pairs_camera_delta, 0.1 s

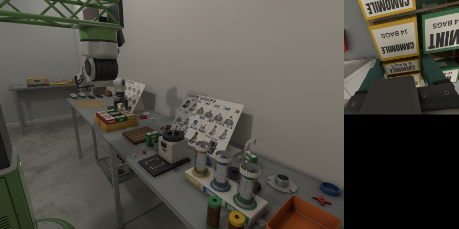R -401 -26 1444, -1 95 30, -79 17 -59, 75. Base. Camera 483, 1 -95 -30

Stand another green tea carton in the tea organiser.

position x=+1 y=-19 z=-7 grip=+5 | base forward=+0 left=+0 turn_left=+0.0
